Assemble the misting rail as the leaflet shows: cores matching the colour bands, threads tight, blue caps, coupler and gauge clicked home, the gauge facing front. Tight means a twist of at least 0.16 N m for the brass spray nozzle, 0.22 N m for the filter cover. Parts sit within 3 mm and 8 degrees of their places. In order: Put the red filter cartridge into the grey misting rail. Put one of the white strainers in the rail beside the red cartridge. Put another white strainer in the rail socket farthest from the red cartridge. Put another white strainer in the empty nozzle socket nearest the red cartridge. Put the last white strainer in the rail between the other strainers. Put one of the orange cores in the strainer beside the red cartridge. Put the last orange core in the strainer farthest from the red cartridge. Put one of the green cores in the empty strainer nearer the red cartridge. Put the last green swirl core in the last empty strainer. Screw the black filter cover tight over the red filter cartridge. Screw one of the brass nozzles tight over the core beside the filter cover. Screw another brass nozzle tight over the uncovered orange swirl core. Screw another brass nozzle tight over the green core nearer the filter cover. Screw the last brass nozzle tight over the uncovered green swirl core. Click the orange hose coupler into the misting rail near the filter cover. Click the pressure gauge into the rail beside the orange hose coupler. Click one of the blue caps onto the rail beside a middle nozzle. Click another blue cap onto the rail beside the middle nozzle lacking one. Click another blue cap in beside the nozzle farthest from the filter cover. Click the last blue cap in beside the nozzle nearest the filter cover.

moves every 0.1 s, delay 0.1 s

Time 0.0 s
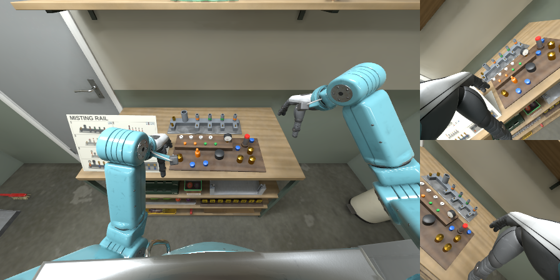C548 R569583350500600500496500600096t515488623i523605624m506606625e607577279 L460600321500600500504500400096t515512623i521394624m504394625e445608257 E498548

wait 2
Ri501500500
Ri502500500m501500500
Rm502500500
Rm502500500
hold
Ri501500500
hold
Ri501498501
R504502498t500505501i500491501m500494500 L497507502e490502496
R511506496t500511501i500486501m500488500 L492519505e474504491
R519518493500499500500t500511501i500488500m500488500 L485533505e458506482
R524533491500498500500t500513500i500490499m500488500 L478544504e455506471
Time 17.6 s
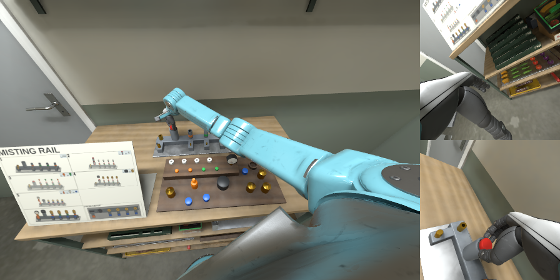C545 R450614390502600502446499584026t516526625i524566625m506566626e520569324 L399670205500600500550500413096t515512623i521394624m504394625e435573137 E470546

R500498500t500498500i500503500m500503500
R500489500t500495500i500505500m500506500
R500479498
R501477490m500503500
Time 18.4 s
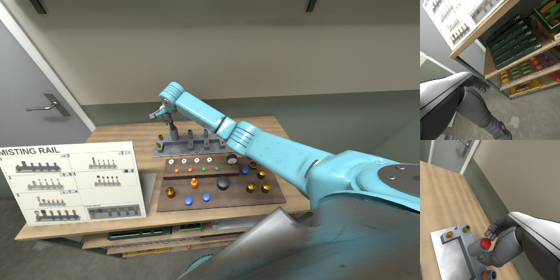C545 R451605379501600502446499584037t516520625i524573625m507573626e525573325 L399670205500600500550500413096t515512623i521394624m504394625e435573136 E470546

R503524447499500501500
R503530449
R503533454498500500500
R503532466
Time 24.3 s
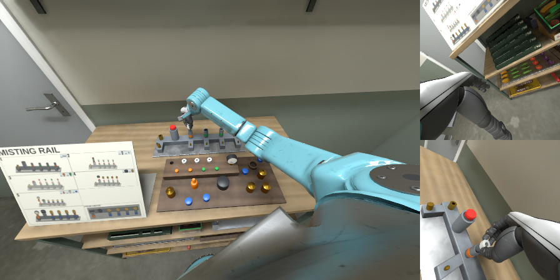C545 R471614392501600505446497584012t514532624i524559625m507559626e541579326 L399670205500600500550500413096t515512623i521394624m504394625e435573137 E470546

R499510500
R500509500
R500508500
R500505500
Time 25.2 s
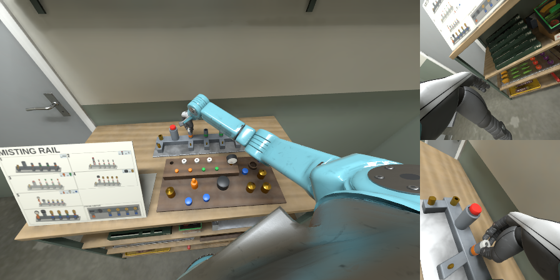C545 R471619392501600505446497584013t514532624i524559625m507559626e540580325 L399670205500600500550500413096t515512623i521394624m504394625e435573136 E470546

Rt500499500i500501500m500501500
Rt500499500i500502500m500502500
Rt500499500i500503500m500503500
R500498500t500498500i500503500m500503500
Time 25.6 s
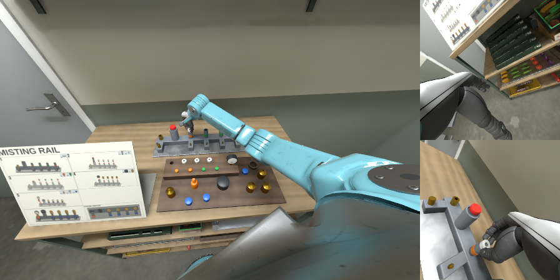C545 R471619392501600505446497584016t514530625i525561626m507561626e540580325 L399670205500600500550500413096t515512623i521394624m504394625e435573137 E470546

R500489500t501494499i500507499m500509499
R500479497500499500500t501495500i499506500m500506499
R499474486499497500500t501498500i499504500
R498476474499496500500
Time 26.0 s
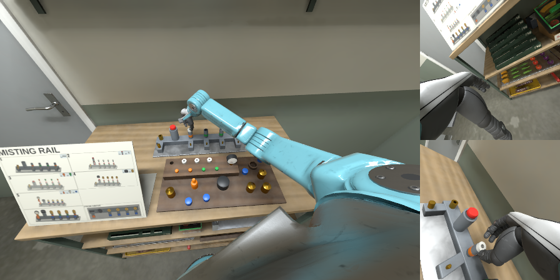C545 R471613391501600505446497584028t515525624i524568625m507568625e541579326 L399670205500600500550500413096t515512623i521394624m504394625e435573136 E470546

R496486460499494500500m500499500e515507497
R496497450498492500500
R495507445498490500500
R495514446498490500500
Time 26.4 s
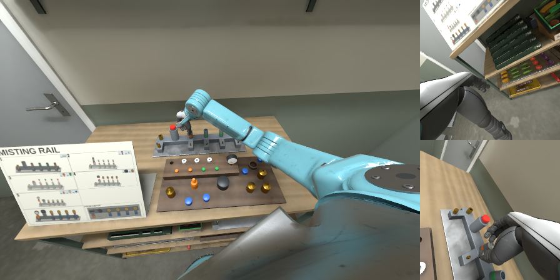C545 R470609374501600503438498578027t515526625i524568625m507568625e547582324 L399670205500600500550500413096t515512623i521394624m504394625e435573136 E470546

R495523449497491500500
R496530455497492500500
R498531468498494500500
R499528482499496500500
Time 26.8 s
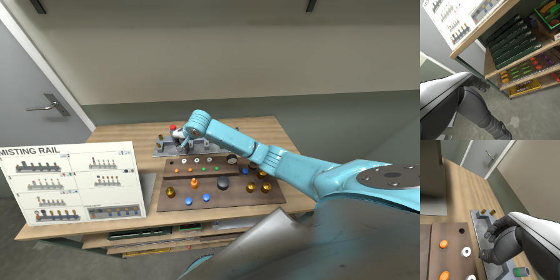C545 R468619353500600501428500570027t515526625i524568625m507568625e552590318 L399670205500600500550500413096t515512623i521394624m504394625e435573137 E470546

R499520493
R499511498
R500504500
hold
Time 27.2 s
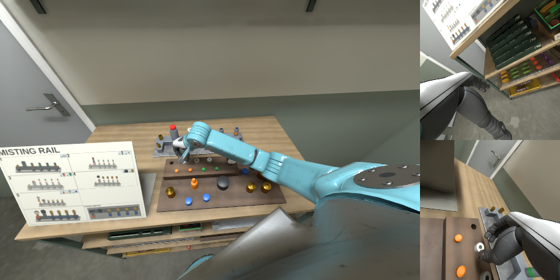C545 R468626350500600500427500568027t515526625i524568625m507568625e554594314 L399670205500600500550500413096t515512623i521394624m504394625e435573136 E470546

hold
hold
R500506500
R500512500
R500514500
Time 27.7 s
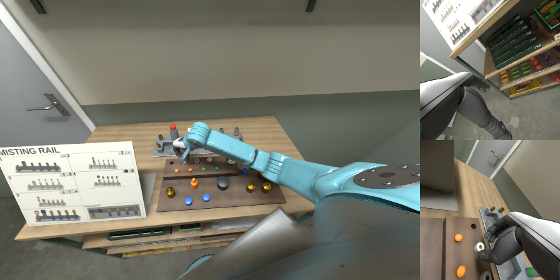C545 R468627351500600500427500568027t515526625i524568625m507568625e554594314 L399670205500600500550500413096t515512623i521394624m504394625e435573136 E470546

R499511500
R500509500
R500507500
hold
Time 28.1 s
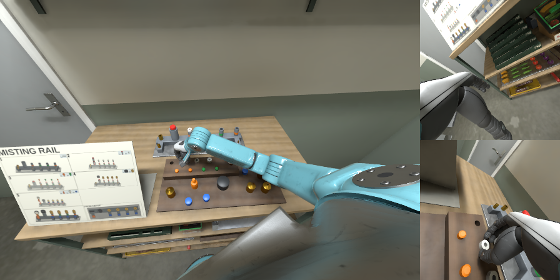C545 R468632351500600500427500568027t515526625i524568625m507568625e554595312 L399670205500600500550500413096t515512623i521394624m504394625e435573136 E470546

hold
Rt500504500i500497500m500497500
R500501499500499500500t500506500i500495500m500495500
Ri500495500m500495500
R500501500500500500500t501506500i500495500m500495500
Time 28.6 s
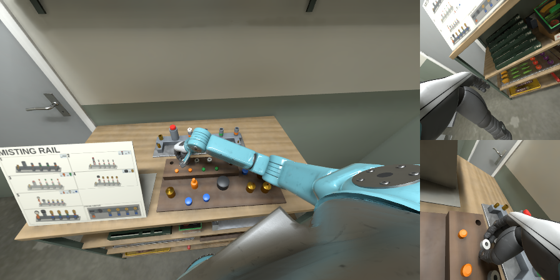C545 R468632350500600500426500568024t515527625i524566625m507565625e554595312 L399670205500600500550500413096t515512623i521394624m504394625e435573137 E470546

Rt501507500i500495500m500495500
Ri500495500m500494500
Rt501504499i500499500m499499500
R500500500t501510497i500497499m499497498
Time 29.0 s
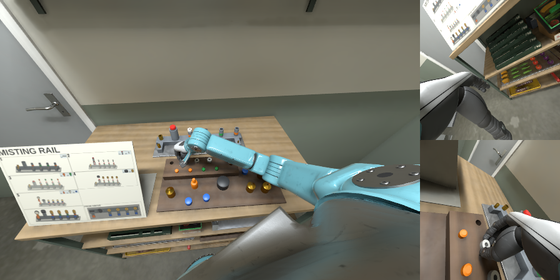C545 R468632350500600500426500568016t515530626i524561626m507561626e554595312 L399670205500600500550500413096t515512623i521394624m504394625e435573137 E470546

R500490500t501515495i499495498m499495497
R500479501t501517494i499492497m500493496
R504471504
R511470508t501513496m500493497
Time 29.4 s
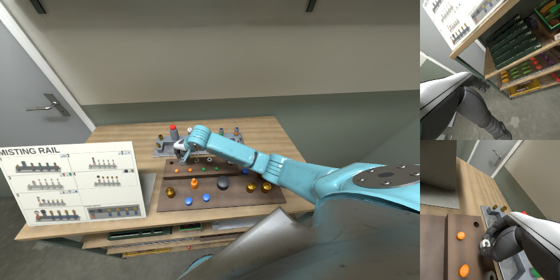C545 R468628350500600500426500568014t515532625i524562626m506561625e554594313 L399670205500600500550500413096t515512623i521394624m504394625e435573136 E470546

R524471517t501511497i498493498m500494498
R537475525
R544480531t501512497
R547485532i499493498e536481507
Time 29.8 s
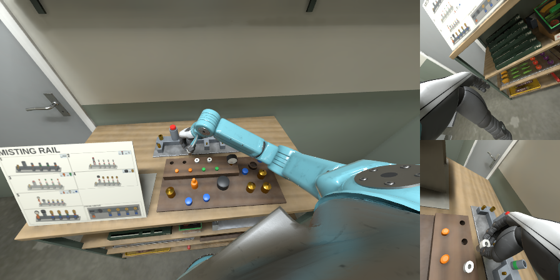C545 R477616357500600500426500568014t515532625i524561626m507560625e561589318 L399670205500600500550500413096t515512623i521394624m504394625e435573136 E470546

R547489533e536480504
R548491533t501514496i499492498
R548492533t501513496i499493498
R548494533t501514496i499492498
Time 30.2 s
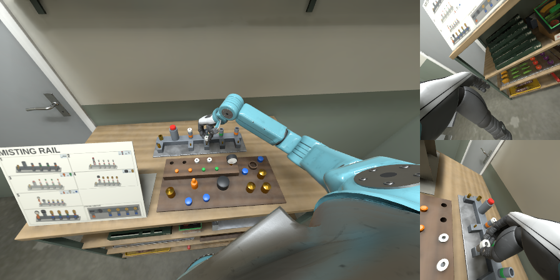C545 R497611371500600500426500568014t515532625i524561626m507560625e575581320 L399670205500600500550500413096t515512623i521394624m504394625e435573137 E470546

R548495534t502516495i498492497m499493497
R548496534i498491497
R548497533
R546499532
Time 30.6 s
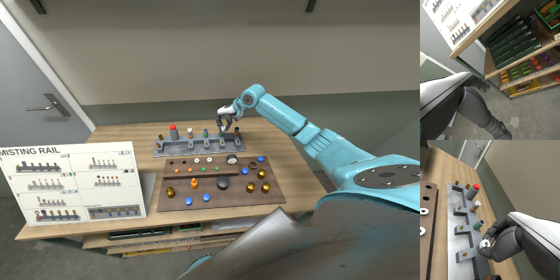C545 R515609383500600500426500568013t515532625i524561626m507560625e585575320 L399670205500600500550500413096t515512623i521394624m504394625e435573137 E470546

R539502527
R529505520
R516506511
R505505504
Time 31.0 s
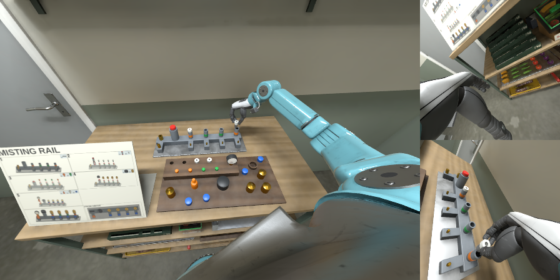C545 R534609397500600500426500568013t515532625i524561626m506560625e587571320 L399670205500600500550500413096t515512623i521394624m504394625e434573137 E470546

R500504500t501514496i499492497m500494498
Rt501512497i499493498m500495499
hold
Rm500495498
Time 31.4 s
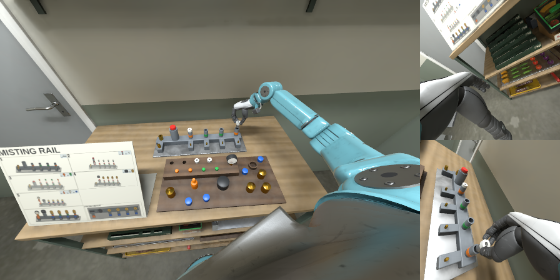C545 R535611398500600500426500568013t515532625i524561626m507560626e587571320 L399670205500600500550500413096t515512623i521394624m504394625e435573137 E470546

hold
R499502501500500501500
R499506501499500502500
R500509501
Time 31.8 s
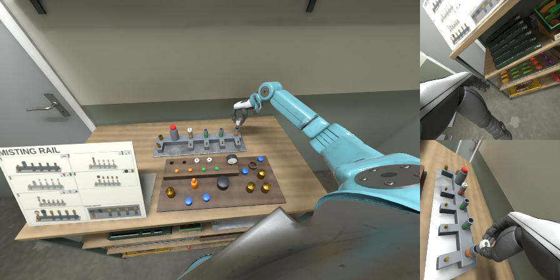C545 R535611398500600500426500568014t515532625i524561626m507560626e587572320 L399670205500600500550500413096t515512623i521394624m504394625e435573137 E470546

R500509500
R500510500
R500511500
R500511500
